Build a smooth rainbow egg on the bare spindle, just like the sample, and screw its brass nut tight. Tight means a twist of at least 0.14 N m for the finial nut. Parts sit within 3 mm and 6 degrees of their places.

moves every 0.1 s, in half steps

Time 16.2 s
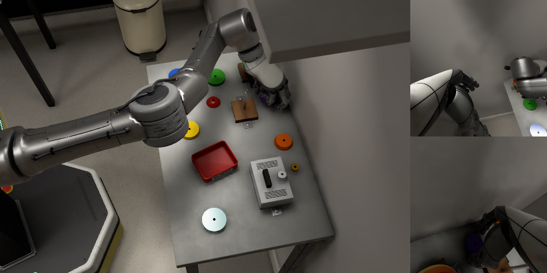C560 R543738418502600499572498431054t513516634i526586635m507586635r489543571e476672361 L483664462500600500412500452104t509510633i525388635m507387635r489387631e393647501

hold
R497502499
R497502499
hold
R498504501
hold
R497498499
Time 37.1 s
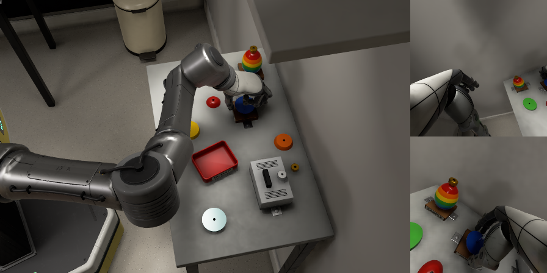C560 R525731409501600501598499519059t512513634i526588635m507589635r489545564e474665318 L483664462500600500412500452104t509510633i525388635m507387635r489387631e393647501

R498490501t500498500i500502500m500501500r500499505
R498474501t500497500i500503500m500503500r500499506
R494458489
R488448470r500500503
R481458443
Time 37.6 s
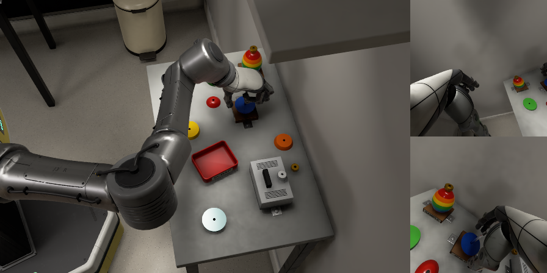C560 R525724406502600501598498519066t512510634i526591635m507592635r489544570e472661315 L483664462500600500412500452104t509510633i525388635m507387635r489387631e393647501

R474480416500502500500
R470496400e463492415
R470504392499502503500e455492412
R470504392499504503500
R467504391
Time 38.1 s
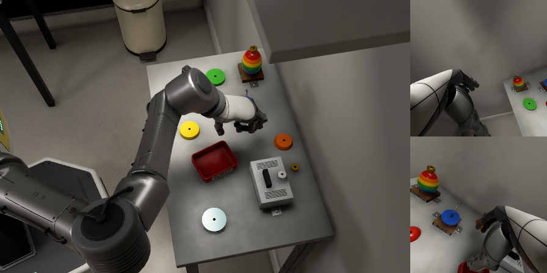C560 R518723382502600501599498517066t512510634i526592635m507592635r489544571e461659293 L483664462500600500412500452104t509510633i525388635m507387635r489387631e393647501

R467504391498502501500
R467504391498502501500
R468502393498504501500
R468502393
R468502393501502502500
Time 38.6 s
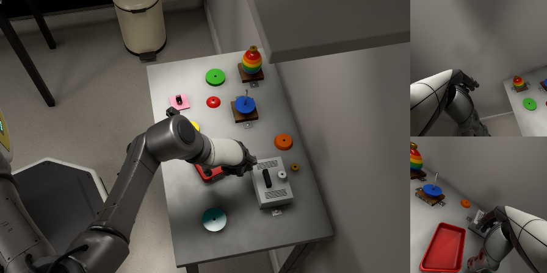C560 R510724354502600500599498515066t512510634i526592635m507592635r489544571e443660271 L483664462500600500412500452104t509510633i525388635m507387635r489387631e393647501

R468504393501504502500
R471510402
R477522419
R484530446498502501500
R492532475
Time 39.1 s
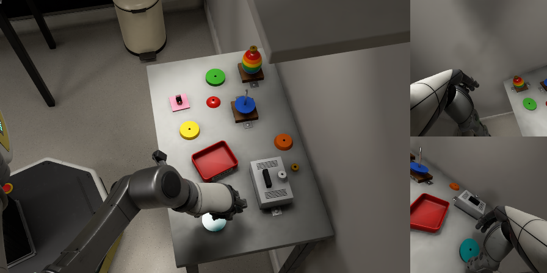C560 R504728331501600501599498513066t512510634i526592635m507592635r489544571e424659258 L482664462500600500412500452104t509510633i525388635m507387635r489387631e393647501

R496524495
R498512501
hold
hold
R496496501
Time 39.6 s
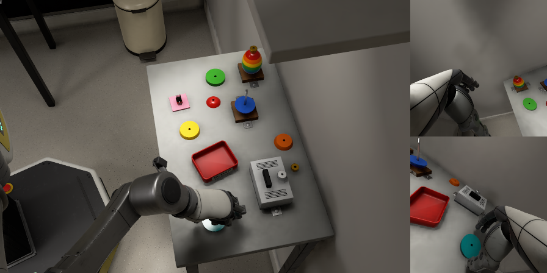C560 R504732330501600500599499512066t512510634i526592635m507592635r489544571e424660258 L483664462500600500412500452104t509510633i525388635m507387635r489387631e393647501

hold
hold
R499496503
hold
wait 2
R496510501
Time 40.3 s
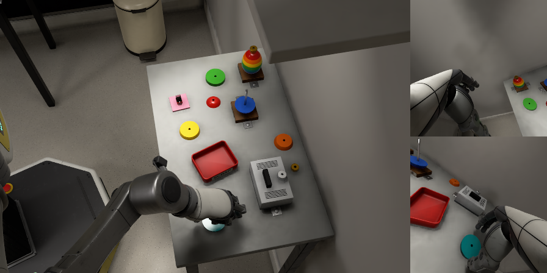C560 R504732331501600500599499512066t512510634i526592635m507592635r489544571e424660258 L483664462500600500412500452104t509510633i525388635m507387635r489387631e393647501

R496524501
R498530501
R497526499
R497514499
hold
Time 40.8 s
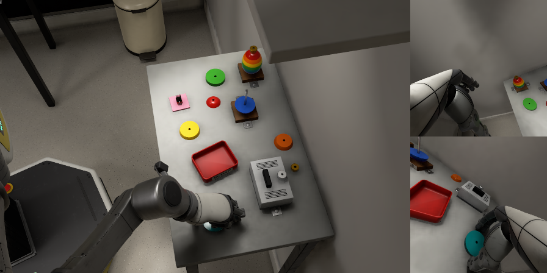C560 R504738331501600500599499512066t512510634i526592635m507592635r489544571e426660259 L483664462500600500412500452104t509510633i525388635m507387635r489387631e393647501

R496498501
Rt500501500i499498500m500498500
Rt501504500i499495500m500495500
Ri500495500
Rt501504500i500495500m500495500
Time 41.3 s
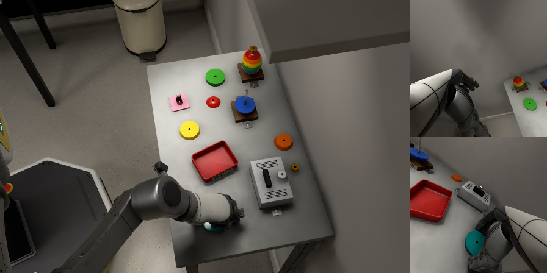C560 R504738331501600500599499512059t512513634i525587635m507588635r489544571e426660259 L483664462500600500412500452104t509510633i525388635m507387635r489387631e393647501

Rt501504500i500495500m500495500
Rt501504500
Rt500500499i500499500m500500501
Rt500505500i500499500m500499500r500500499
Rt500506500i500498500r500500497
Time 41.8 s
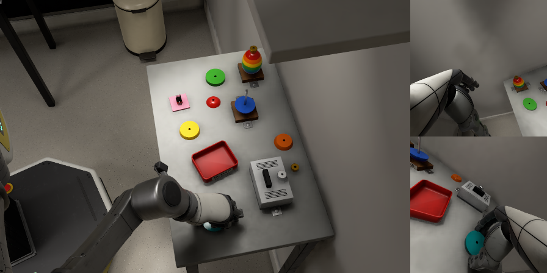C560 R504738331501600500599499512054t513514634i526584636m507586636r489544571e426660259 L483664462500600500412500452104t509510633i525388635m507387635r489387631e393647501

Rt500507500i500497500m500496499
Rt500506499i500496499r500500497
Rt500506499r500500497
Rt500506499r500500497
R498494501t500507499r500500497
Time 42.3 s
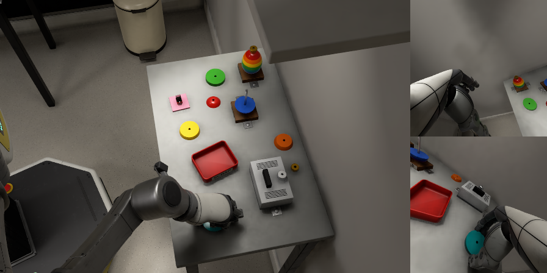C560 R504738331501600500599499512053t513515634i526583635m507585635r489544566e426660259 L483664462500600500412500452104t509510633i525388635m507387635r489387631e393647501

R498482501
R499466504t500506499r500501498
R504456524
R510454549
R519456576
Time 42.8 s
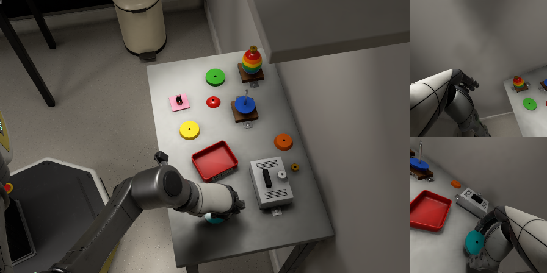C560 R505731335501600500599499512053t513515633i526583635m507585635r489545563e428660260 L482664462500600500412500452104t509510633i525388635m507387635r489387631e393647501

R524460595500498500500e579496552
R524462604500496500500
R525460606499496498500
R525462606
R526460607501498497500
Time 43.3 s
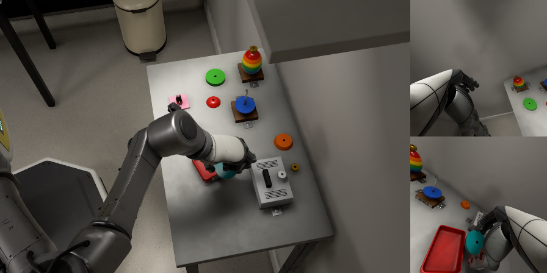C560 R512721361501600500599499514053t513515633i526583635m507585635r489545563e448659276 L483664462500600500412500452104t509510633i525388635m507387635r489387631e393647501

R525460606502496499500
R525460606e562484589
R524462604499498498500e557482593
R525460606499498498500e552484597
R523462600499496498500e544490593
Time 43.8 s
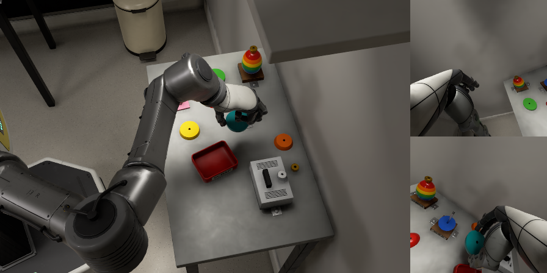C560 R520712387501600500599499516053t513515633i526583635m507585635r489545563e463655298 L483664462500600500412500452104t509510633i525388635m507387635r489387631e393647501

R523464594e536490589
R518470578
R513478563501498497500
R510492547
R508506535
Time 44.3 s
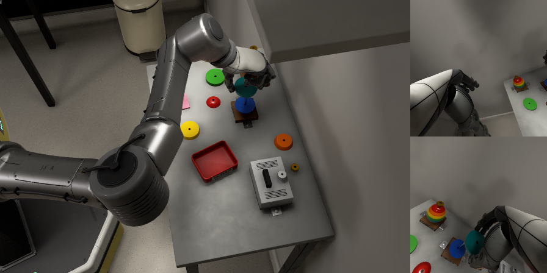C560 R525706406501600500598499519053t513515633i526583635m507585635r489545563e469653315 L483664462500600500412500452104t509510633i525388635m507387635r489387631e393647501

R503518520
R499524509
R498516501
hold
hold
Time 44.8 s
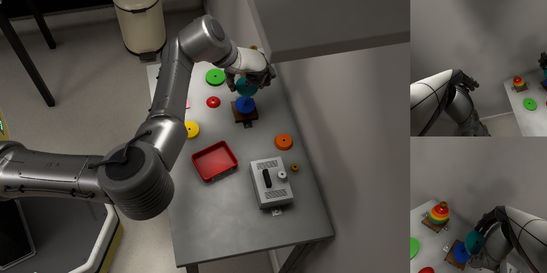C560 R525710409502600500598498519053t513515633i526583635m507585635r489545563e471655318 L483664462500600500412500452104t509510633i525388635m507387635r489387631e393647501

hold
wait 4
R498500501
R496502501
R496504501
R496504501
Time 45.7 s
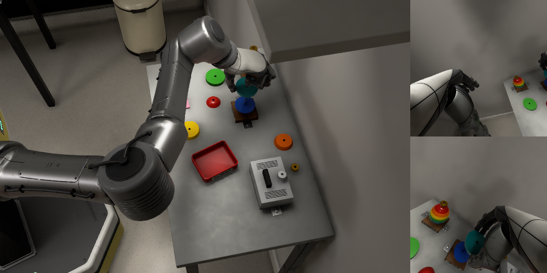C560 R525711409502600500598498519053t513515633i526583635m507585635r489545563e471656318 L483664462500600500412500452104t509510633i525388635m507387635r489387631e393647501

R498506501
R498508501
R496520501
R496534501
R496552501e508522506
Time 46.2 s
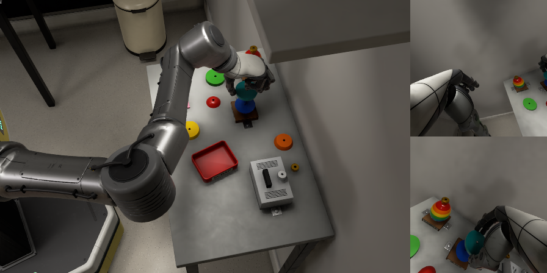C560 R526716409502600500598498518053t513515633i526583635m507585635r489545563e472658318 L483664462500600500412500452104t509510633i525388635m507387635r489387631e393647501

R496562501e509526508
R496554501
R496542499t500505500
R496520501t500502500i500499500m500499500
Rt500499500i500501500m500501500
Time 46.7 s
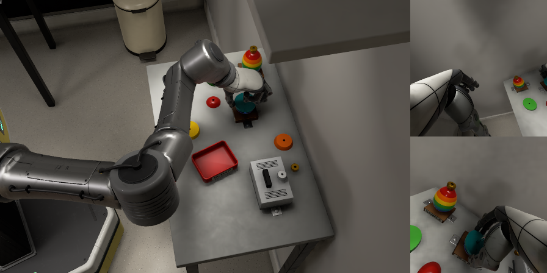C560 R525728409502600500598498519053t513515634i526584635m507585635r489545563e473663318 L483664462500600500412500452104t509510633i525388635m507387635r489387631e393647501

hold
Rt500499500i500501500m500501500
Rt500499500i500501500m500501500
Rt499497500i500503500m500503500
Rt499496500i500504500m500504500
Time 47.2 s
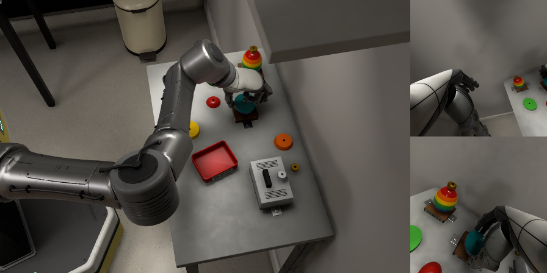C560 R525728409502600500598498519057t513513633i526586635m507587636r489545563e473663318 L483664462500600500412500452104t509510633i525388635m507387635r489387631e393647501

R497498499t500497500i500504500r500499502
Rt500499500i500503500r500499505
R498496501r500499506
R496482501t500499501i500502501m500502500r500500505
R494466506r500500503
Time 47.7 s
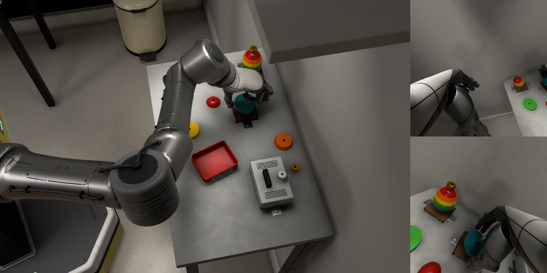C560 R525728409502600500598498519064t512510634i526591635m507591635r489544569e473663318 L483664462500600500412500452104t509510633i525388635m507387635r489387631e393647501

R480458523500502500500t500499500
R467460547500504500500
R452466569500510500500e507476570
R443470582500514500500
R438470591498514501500
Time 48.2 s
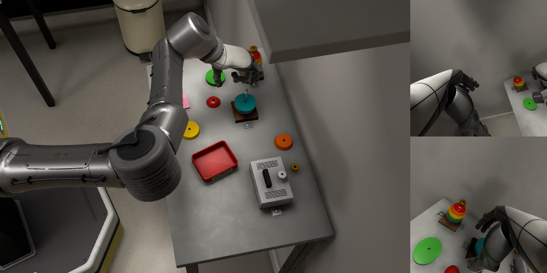C560 R517719422502600501599498512066t512509634i526592636m507592635r489544571e474657329 L483664462500600500412500452104t509510633i525388635m507387635r489387631e393647501

R438478586498514501500
R448504572500514500500
R460534556500514500500
R479558530500512500500e505528553
R491566511500510500500e507532533
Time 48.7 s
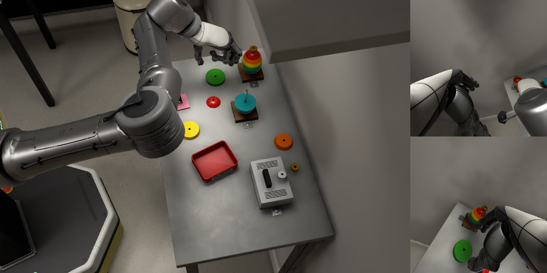C560 R506723438501600500600499500066t512509634i526592636m507592635r489544571e475659349 L483664463500600500412500452104t509510633i525388635m507387635r489387631e393647501

R496556501500508500500e506530519
R497538499
R497518499
R497504499
hold
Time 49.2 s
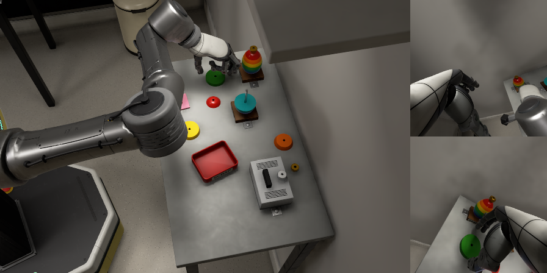C560 R506732438501600500600499496066t512509634i526592636m507592635r489544571e476663351 L483664462500600500412500452104t509510633i525388635m507387635r489387631e393647501

hold
R497512499
R497524499500502500500
R498530501
R498526501
